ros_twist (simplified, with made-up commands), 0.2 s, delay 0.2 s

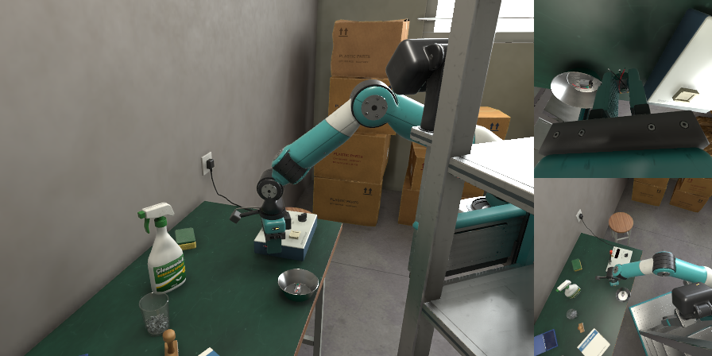R 475 385 780, 4 -3 -100, 99 -16 4, 17. Camera -369 656 1355, 88 -27 -39, -29 -96 -1

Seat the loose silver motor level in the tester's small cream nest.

twist: {linear: {x: 0.131, y: -0.143, z: 0.029}, angular: {x: -0.12, y: 0.02, z: 1.62}}
gripper: {position: 0.011}
